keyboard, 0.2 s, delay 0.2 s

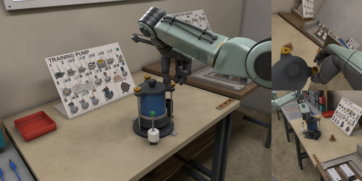R 126 313 770, 0 100 0, 75 0 66, 44, tips 15 21 149, 31 84 150, 8 85 150, -13 49 79. Base. Camera 516, -2 40 91, 100 6 0

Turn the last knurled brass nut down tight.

> d6 w9 x13 thumb 1 3 0
